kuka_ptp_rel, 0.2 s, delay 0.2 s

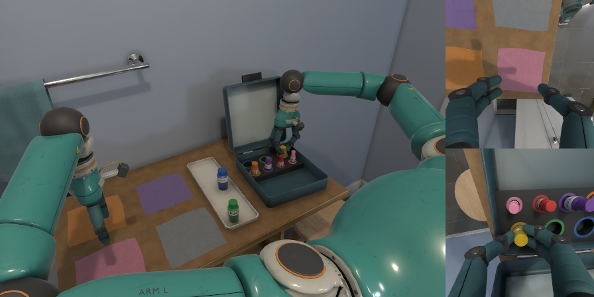R joints 117 71 -68 99 100 -92 -23, 549 -193 50, 0 6 -100, 19 98 6, 12, tips 0 -15 145, 12 12 147, -12 15 146. L joints 119 104 -66 102 -73 104 -157, 472 419 140, 0 1 -100, -99 11 0, 59, tips 0 39 145, 12 -38 147, -12 -38 146. Torso joints 270. Camera -40 427 593, 71 -45 -54, -56 -83 -5

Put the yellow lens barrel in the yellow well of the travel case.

R: GRIP(19.2)
R: SET_thumb({thumb_x 0.0, thumb_y -2.9, thumb_z 0.0})
R: SET_index({index_x 0.0, index_y 3.6, index_z 0.1})
R: SET_middle({middle_x 0.0, middle_y 2.9, middle_z 0.1})
L: GRIP(59.8)
